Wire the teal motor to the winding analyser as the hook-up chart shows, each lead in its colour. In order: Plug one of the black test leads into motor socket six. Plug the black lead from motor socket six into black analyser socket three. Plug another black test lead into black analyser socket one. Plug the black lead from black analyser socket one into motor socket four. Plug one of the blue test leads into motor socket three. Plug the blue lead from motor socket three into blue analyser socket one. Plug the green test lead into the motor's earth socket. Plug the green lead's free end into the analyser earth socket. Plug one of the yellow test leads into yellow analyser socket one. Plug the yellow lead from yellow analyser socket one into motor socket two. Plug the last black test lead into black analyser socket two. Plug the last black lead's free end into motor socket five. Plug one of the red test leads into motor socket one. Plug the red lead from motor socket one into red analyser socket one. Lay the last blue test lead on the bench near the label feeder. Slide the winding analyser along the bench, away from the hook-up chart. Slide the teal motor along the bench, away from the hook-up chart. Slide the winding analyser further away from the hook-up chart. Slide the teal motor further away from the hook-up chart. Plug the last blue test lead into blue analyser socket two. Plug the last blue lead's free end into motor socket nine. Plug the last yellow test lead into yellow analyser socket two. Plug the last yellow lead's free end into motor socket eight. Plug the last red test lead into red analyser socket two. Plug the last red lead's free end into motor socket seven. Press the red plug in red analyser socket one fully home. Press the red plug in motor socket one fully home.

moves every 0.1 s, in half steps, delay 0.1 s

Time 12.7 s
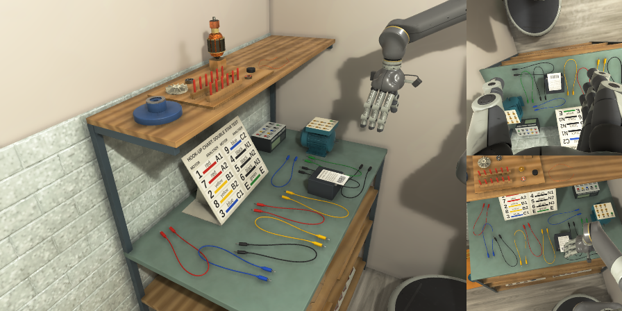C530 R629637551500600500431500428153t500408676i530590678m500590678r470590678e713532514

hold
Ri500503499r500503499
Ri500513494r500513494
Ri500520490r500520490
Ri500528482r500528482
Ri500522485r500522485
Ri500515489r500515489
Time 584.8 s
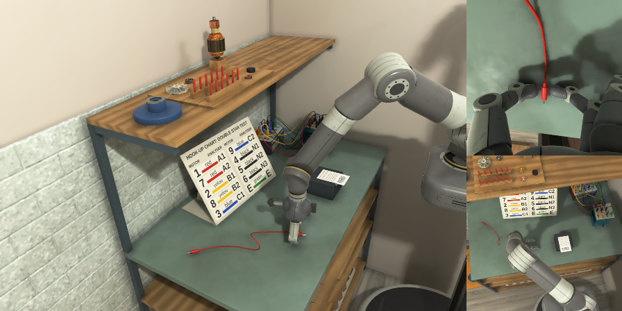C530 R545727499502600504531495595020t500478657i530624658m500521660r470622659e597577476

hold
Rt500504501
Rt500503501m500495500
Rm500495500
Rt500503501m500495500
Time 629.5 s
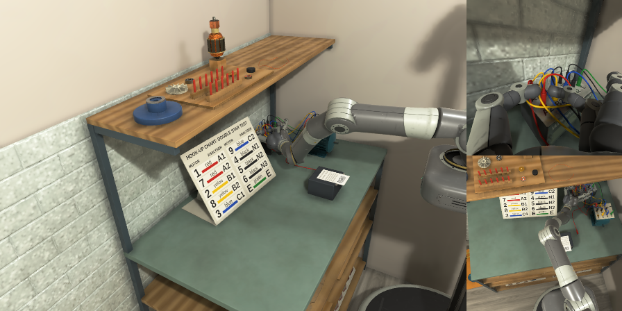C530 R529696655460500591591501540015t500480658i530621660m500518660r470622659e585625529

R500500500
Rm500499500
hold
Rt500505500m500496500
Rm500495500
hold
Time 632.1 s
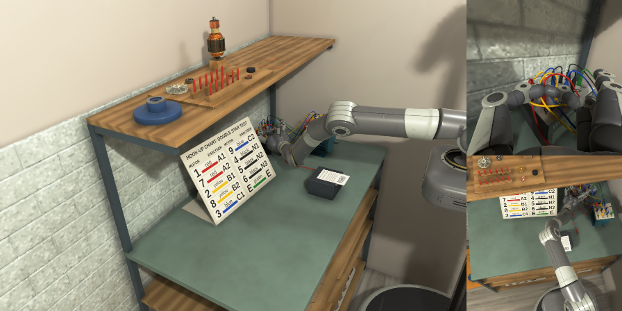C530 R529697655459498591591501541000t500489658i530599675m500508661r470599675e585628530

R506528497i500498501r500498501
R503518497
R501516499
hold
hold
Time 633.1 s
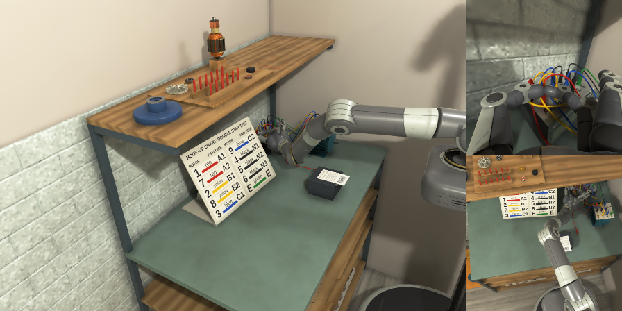C530 R529697655460500591591501540002t500486657i530614666m500511659r470614666e585626528

R501490501t500493501i500510492r500510492
R501492501t500497500i500505495m500503501r500505495
hold
Ri500502498m500499500r500502498
Ri500505496r500505496
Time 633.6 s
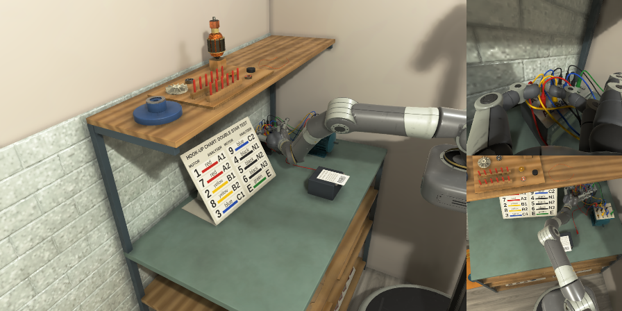C530 R529696655460500591591501540015t500480658i530621660m500518660r470621660e585625528

Rt500497500i500505496m500502500r500505496
R500498500i500503497r500503497
R500496500
Rt500499500
R500498500i500503497r500503497
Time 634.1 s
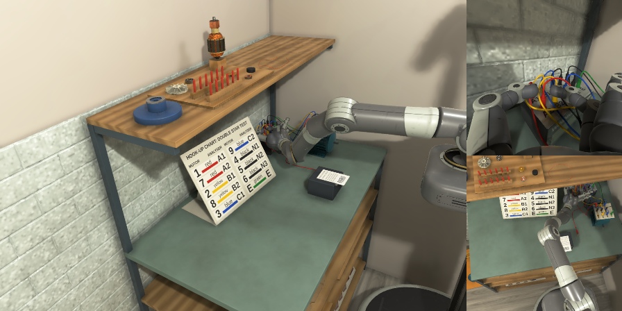C530 R529695655460500591591501540020t500477658i530622659m500520660r470623659e585625528

hold
R500500497
R505498490
R508496479
R516494464
R522494450
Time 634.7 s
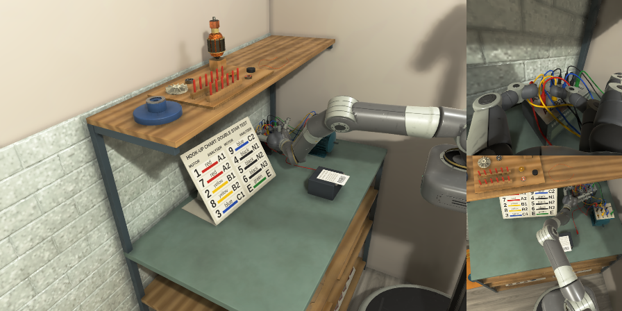C530 R531694650459500591591501541020t500477658i530622659m500520660r470622659e584621524

R527490437
R528488433
R519492458
R508498488
hold
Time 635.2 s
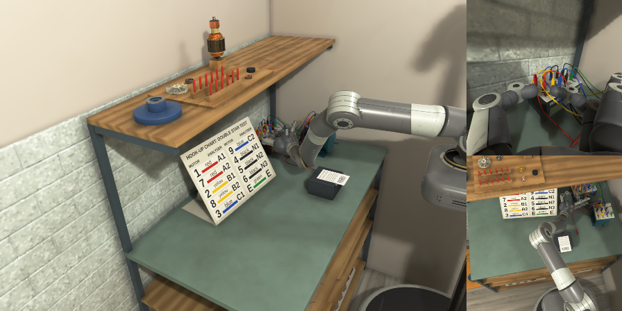C530 R536692638459500591591501541020t500477658i530622659m500520660r470623659e582615516

hold
R499480496
R497462494499500499500
R496450490497500497500
R499442484496500498500
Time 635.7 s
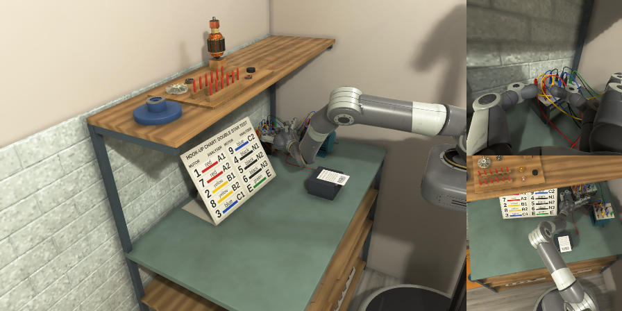C530 R536685637459501591591500541020t500477658i530622659m500520660r470623659e583608514

R500436473492500497500
R504432463488500492500
R512434448482500489500
R522438439478500488500e553384454
R533450432472498485500
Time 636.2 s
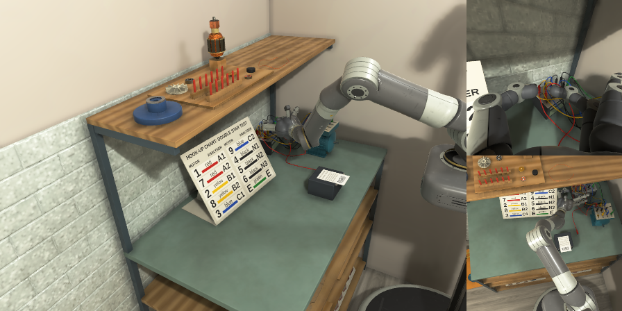C530 R538668625460517590591499541020t500477658i530622659m500520660r470623659e592581504

R544468432465498480500
R559490437460500477500
R570510444457500477500
R574524451454498477500
R578534461453498475500
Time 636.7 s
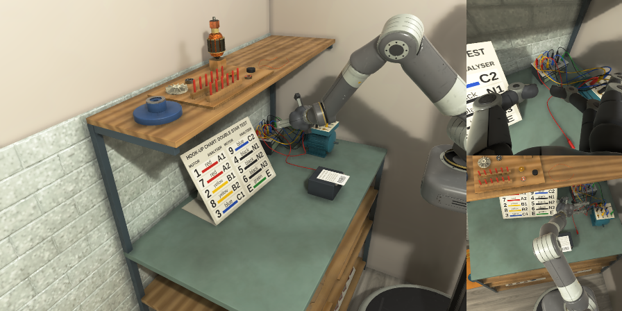C530 R555667607466555576590496544020t500477658i530622659m500520660r470623659e614555500

R576540468454498474500
R570542473454498474500
R562544481453498475500
R554548488453498475500e479518525
R550552495456498475500e470526541
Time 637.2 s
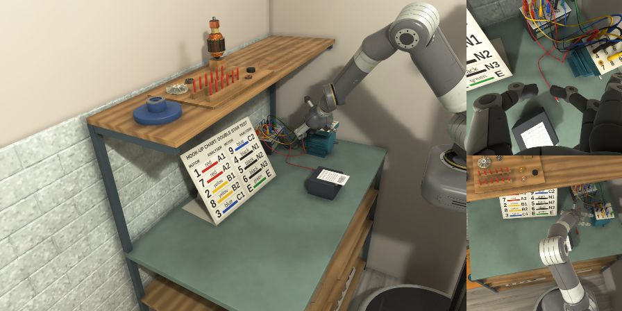C530 R574680599481587545588495548020t500477658i530623659m500520660r470623659e617552502

R545556499459500476500e464536552
R538562503461500479500e462546562
R532568506465498480500
R528570507474498486500
R524568505481500491500
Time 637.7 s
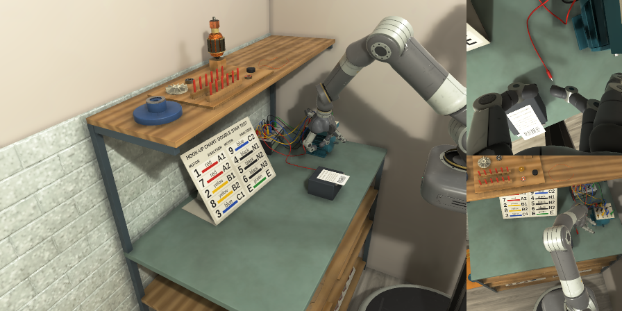C530 R584697599498599514586494551020t500477658i530623659m500520660r470623659e607564518

R521564505486500494500
R517560506489498494500
R513554505490500495500
R510542505493500495500
R506524503
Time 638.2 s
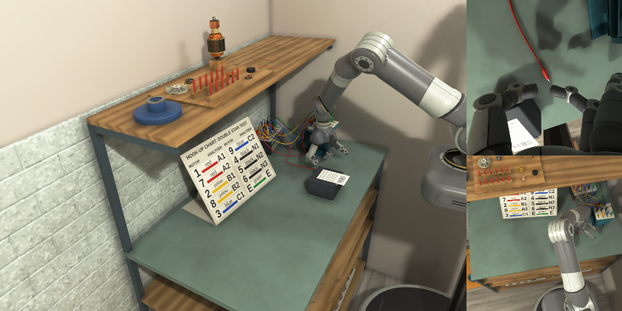C530 R588712600504600503586495551020t500477658i530623659m500520660r470623659e603574527

hold
hold
hold
R497522506500494500500
R497544511500488500500
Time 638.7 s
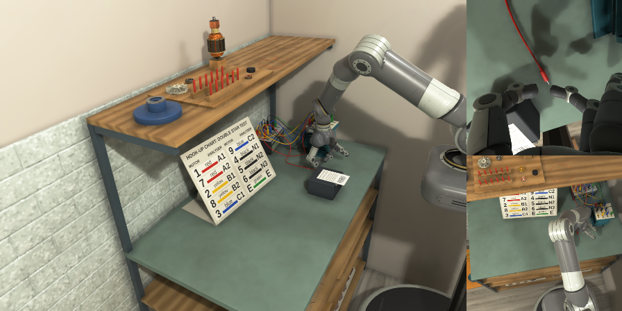C530 R589714601504600503585495552020t500477658i530623659m500520660r470623659e602576529

R497550511500490500500
R498542507500494500500
R499532501
R500522500
R500512500
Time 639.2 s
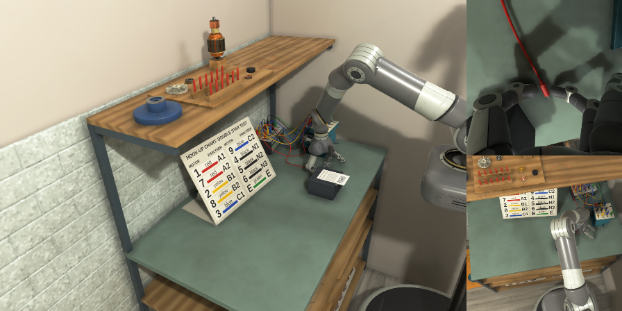C530 R588727602505600503581494558020t500477658i530623659m500520660r470623659e599585535

hold
hold
Rt500504501i500502498m500495500r500502498
hold
Rt500504501m500495500
R501502499500500500500t500504501m500495500
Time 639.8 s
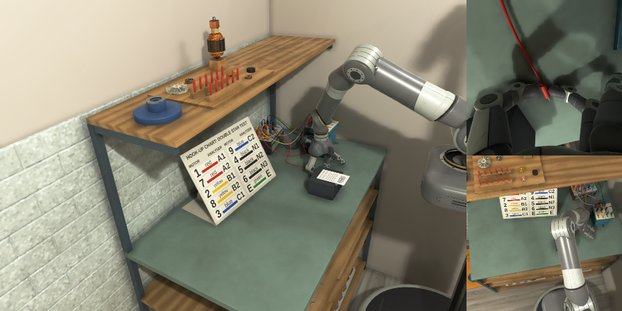C530 R588727602504600503581495558013t500480657i530622660m500516660r470622660e599585535

Rm500495500
Rt500503501m500495500
R501502501500500500500t500503498i500502498m500492496r500502499
Ri500499500m500493495r500499500
Rt500504498i500499501m500493496r500498501
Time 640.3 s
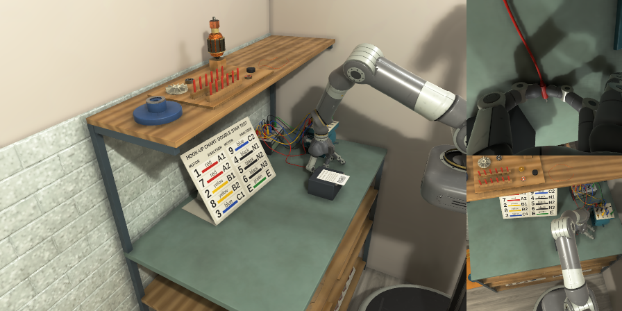C530 R588727602504600503581495558006t500483658i530621660m500512661r470622660e600584536

Rt500503499m500495498r500496503
Rr500496503
hold
hold
Rt500501499m500497499r500501500
Rt500500499m500499500r500501499
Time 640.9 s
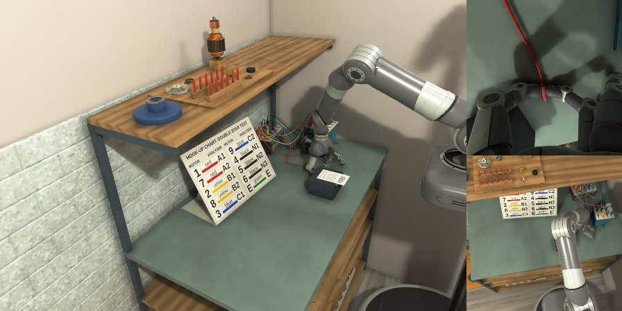C530 R588727602504600503581495558006t500483657i530620661m500512660r470617663e600584536

Rt500498500m500501500r500501499
Rt500497500m500503500
Rt500496501m500504500
Rt500494501i500501499m500508500r500502498
Rt500493501i500503498m500506500r500504497
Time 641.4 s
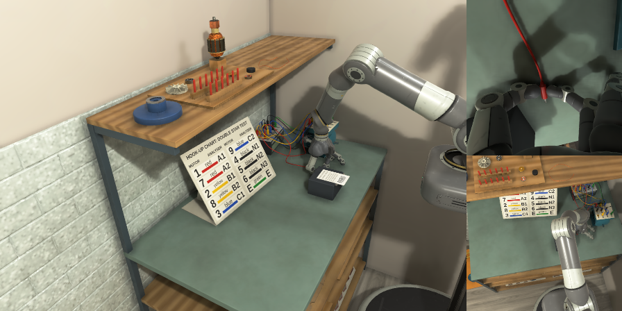C530 R588727603504600503581495558012t500481657i530620661m500515660r470618662e600585536

Rt500493501i500504497r500505496
Rr500505497
Ri500503497
R500496497t500497502
R502484496i500503497
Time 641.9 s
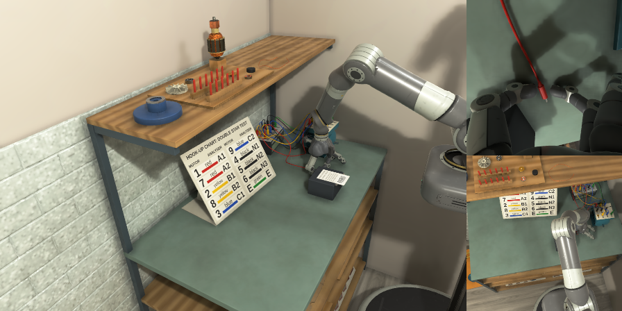C530 R588727602504600503581495558023t500475657i530622659m500521660r470624657e600584535

R502468496t500501501
R503456494t500504500
R503454494i500504496r500501500
R503460494
R502474496
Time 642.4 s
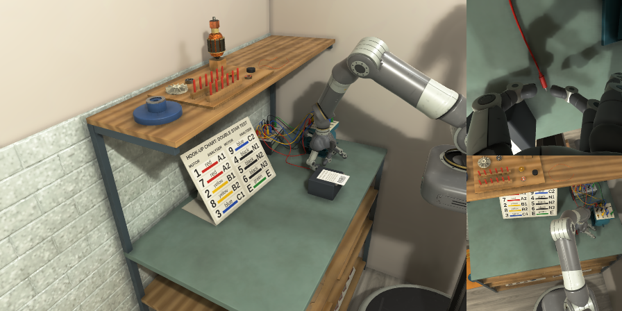C530 R589717601504600503581495558021t500476658i530622659m500521660r470625657e602577531

R501490499i500504496
hold
hold
hold
R497522503500504500500
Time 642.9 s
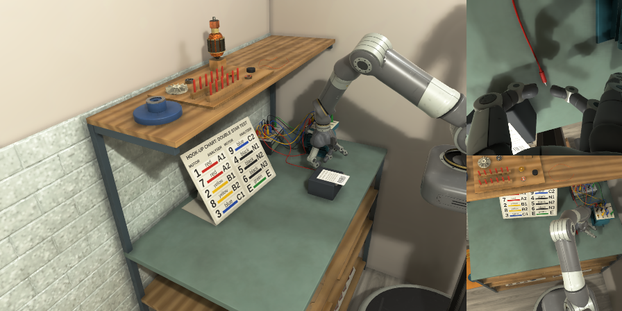C530 R589715601504600503581495558020t500477658i530622660m500521660r470624658e603576530

R493542507500508500500
R494548508500508500500
R496540504500506500500
R499532501
R500524500
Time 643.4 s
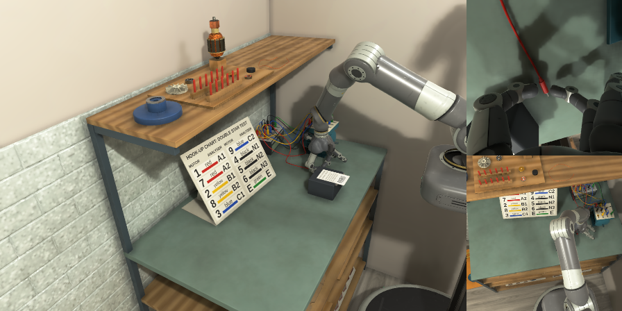C530 R588725602505600502584495553020t500477658i530622660m500521660r470624658e599584534

R500512500
hold
hold
Rt500504501i500503497m500495500
hold
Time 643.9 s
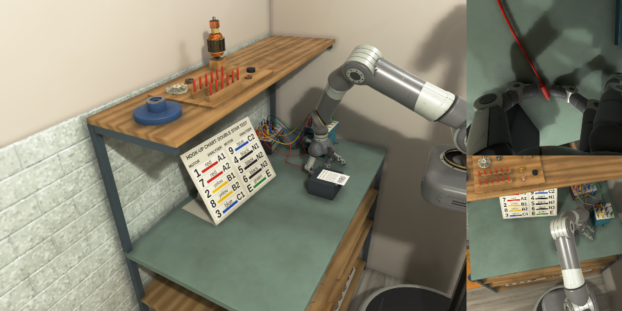C530 R587727602504600503584495553019t500478658i530622660m500520660r470624658e599585535

Rm500495500
Rt500503500m500495500
Rt500503500m500495500
Rt500503500m500498499
Rt500504498i500502498m500491495r500499501
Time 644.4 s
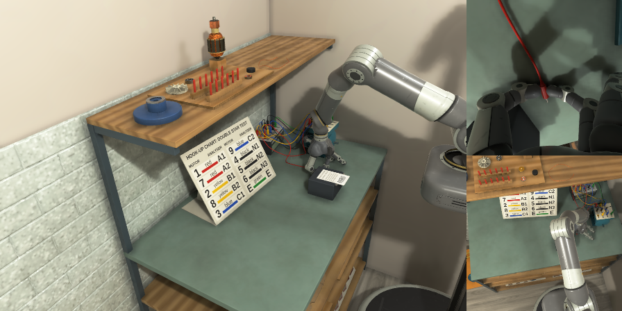C530 R587727602504600503585495553008t500483658i530621660m500514661r470624658e599585535

Rt500509494i500499501m500482488r500496504
Rt500514491i500495504m500475483r500492507
Rt500513492i500493506m500479486r500491507
Rt500515492i500492506m500477486r500492506
Ri500493505r500492506
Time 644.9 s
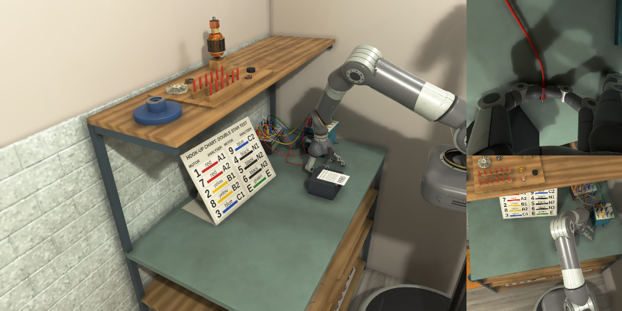C530 R588727602504600503584495553003t500484656i530614666m500511658r470614666e599585535

Ri500495503r500492505
Rt500515491i500497502m500477485r500492505
Rr500495503
Ri500499501m500477484r500493504
R497494497
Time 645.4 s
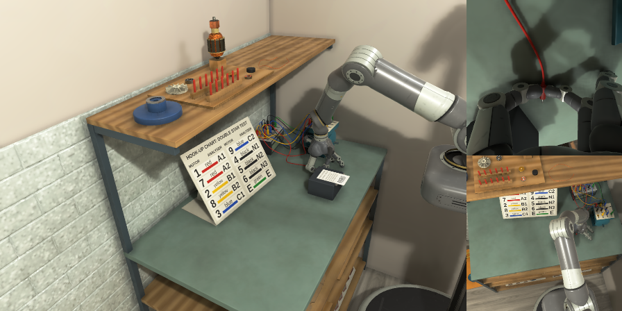C530 R588727602506600504584493553003t500485657i530609670m500511659r470609669e598585534

R497478497
R499460499r500493504
R500446500
R501440501503502503500r500495502
R503436500511502506500
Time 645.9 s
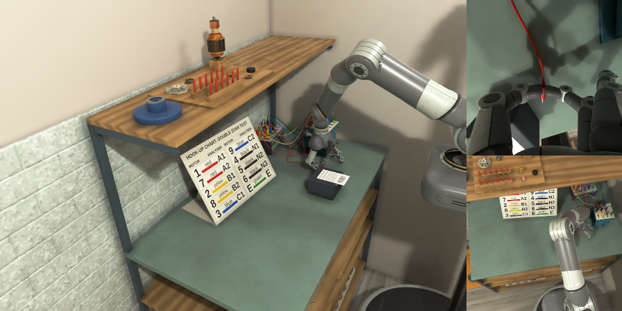C530 R588715602504600504585495553003t500485657i530608670m500511659r470600674e602577530

R507432499519502509500
R510426499528504512500r500497501
R514426503535506514500
R515428505537506517500
R517432504537506517500
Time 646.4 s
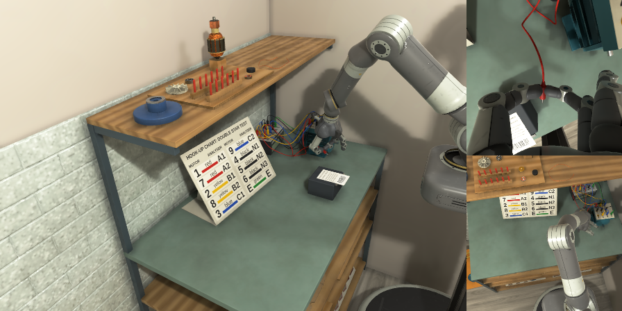C530 R590695603491595531588492548003t500485657i530608670m500510659r470595676e614557517

R518438502537504517500
R517448504539504516500
R518454508538506514500e580456522
R514456509536506516500e560472518
R509458513539506519500e533486516
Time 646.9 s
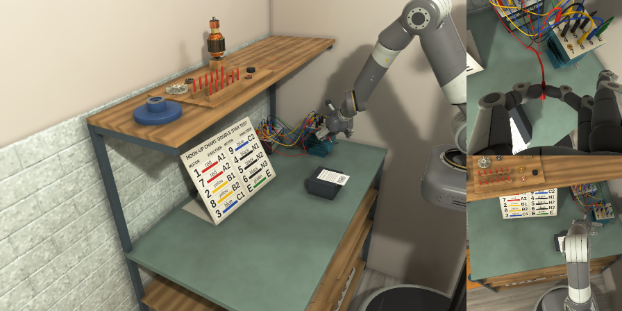C530 R595681605481578560591491541003t500485657i530608670m500511659r470595676e632545517

R511462517543506520500e505502514
R509466527543506520500
R507470537543504520500
R508474547543504520500
R509478557542506519500
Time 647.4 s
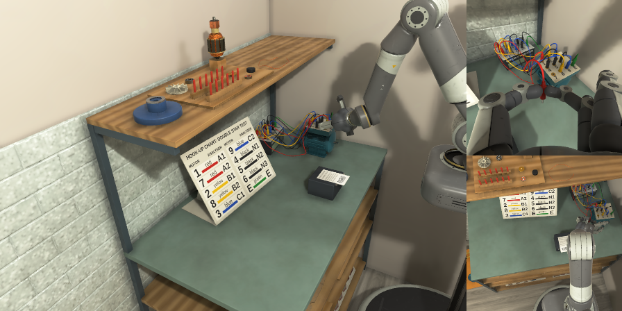C530 R598669614472541587594494533003t500485657i530608670m500511659r470595676e630548524

R507482567539506519500
R507488572537506517500
R507500570535504514500
R503514560531504513500
R501528545524504511500
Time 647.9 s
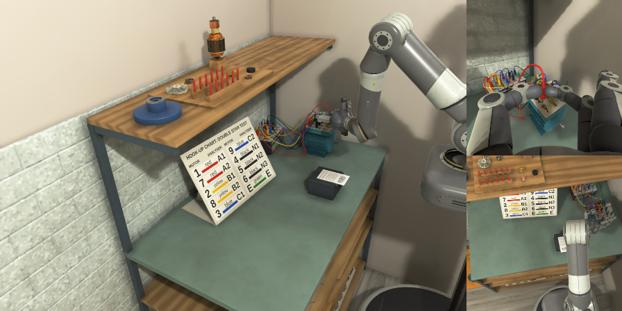C530 R599667632473507596596499527003t500485657i530608670m500511659r470595676e615567538

R499540531514502506500
R498546521507500502500
R498542515
R497526508
hold
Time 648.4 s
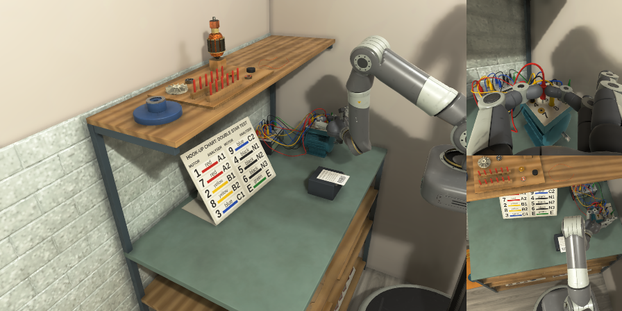C530 R598676638473500596596500527003t500485657i530608670m500511659r470595676e607581545

R501502499
hold
hold
hold
R499512496
R497524494
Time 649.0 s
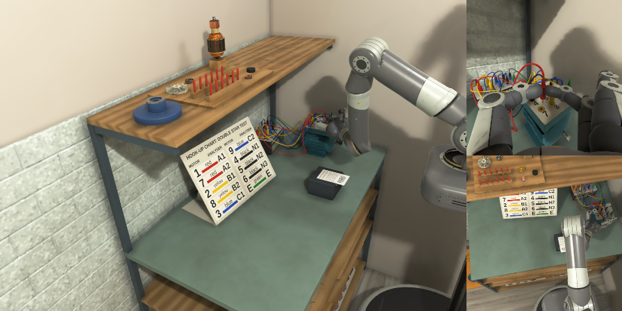C530 R598677638473500596596500527003t500485657i530608670m500511660r470595676e607582545

R497522500
R498514507
R500508508
R498508507
R500510503
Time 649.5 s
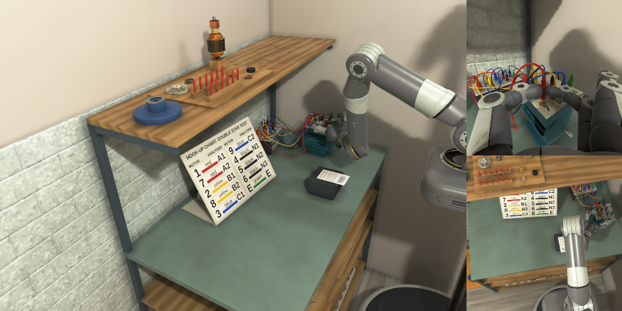C530 R598681638473500596596500527003t500485657i530608670m500511660r470595676e605587547

R501510499
R501512499
R500510500
R501510499
R500508500
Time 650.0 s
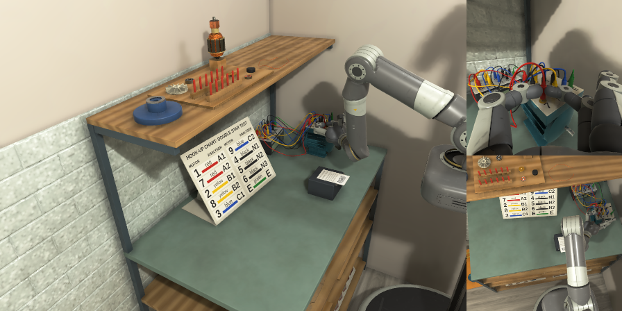C530 R598683638473500596596500527003t500485657i530608670m500511660r470595676e604588547

hold
hold
R500502500t500511493m500482489
R500498500t500504498m500493497
Rt500499500m500501500
R499496501501500501500t500498500m500502500
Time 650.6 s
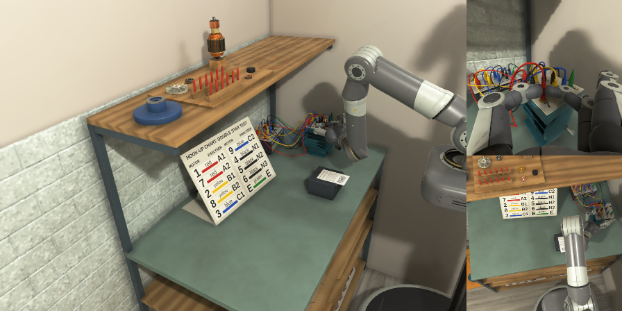C530 R598684638473500596596500527003t500484657i530608670m500511660r470595676e604588547

R500480500t500496500m500503500
R500466500t500496500m500504500
R501474499t500496500
Rt500499500i500507495m500503500r500512494
Ri500511491m500502500r500520489
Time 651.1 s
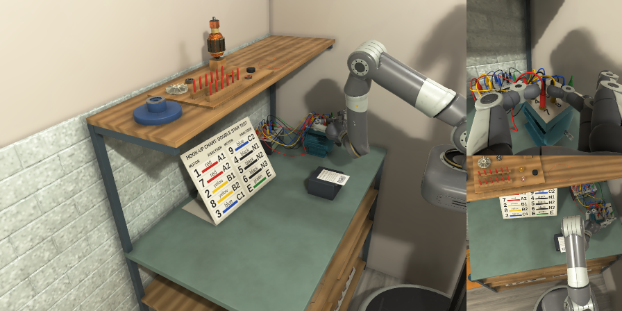C530 R598678638473500596596500527013t500480657i530608670m500516660r470595676e606584546

Rr500520488
Ri500509493r500516489
Ri500509493r500511491
Rr500508493
hold
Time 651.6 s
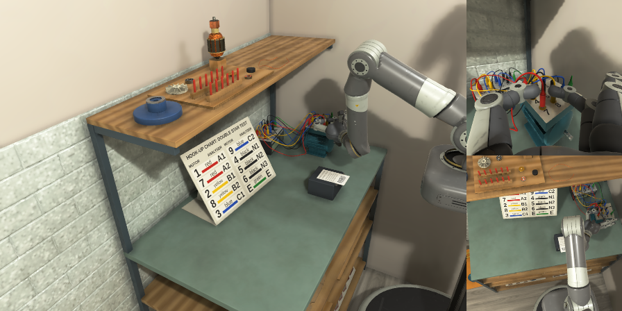C530 R598679638473500596596500527014t500480657i530620661m500517660r470621660e606584546

R499500499i500503497r500503498
hold
Ri500502498
hold
Rt500505501m500495500
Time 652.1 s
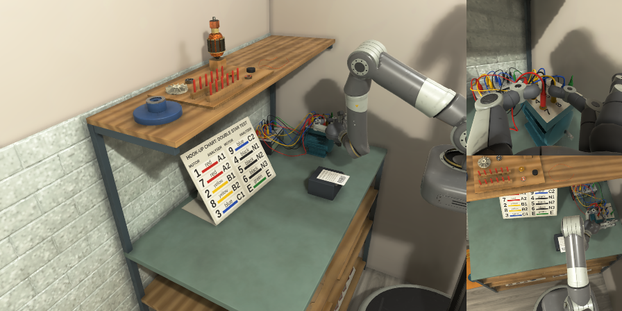C530 R598679638473500596596500527014t500480657i530624657m500517660r470625657e606584546

hold
Rm500495500
Rt500504500m500495500
Rt500504500m500495500
Rt500504500m500495500
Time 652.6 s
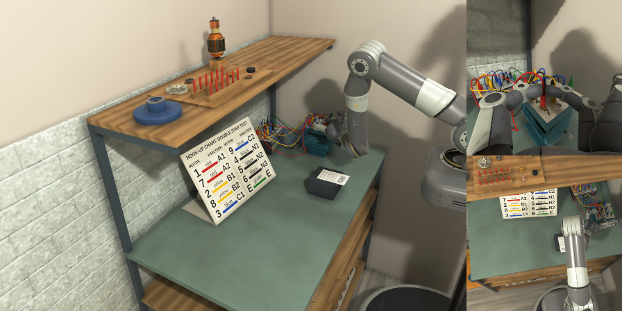C530 R598679638473500596596500527001t500486658i530624657m500510660r470625657e606584546

R500504500t500505500
R500512500t500502498m500495497
R501518499t500503497i500496503m500494496r500498502
R501520499t500504497i500494505m500492496r500496503
R500524497i500493506m500492496r500495504
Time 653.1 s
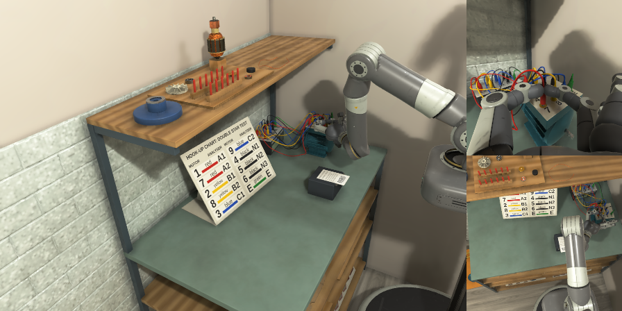C530 R598680638473499596596500527000t500487659i530621660m500509661r470623659e605586546

R502532496t500506497i500495504m500491495r500496503
R502534496t500506496i500495504m500490494r500494505
R502528496t500507496i500496503r500494505
R500528494i500496503m500489494r500494504
R497528497i500497502m500488493r500497502
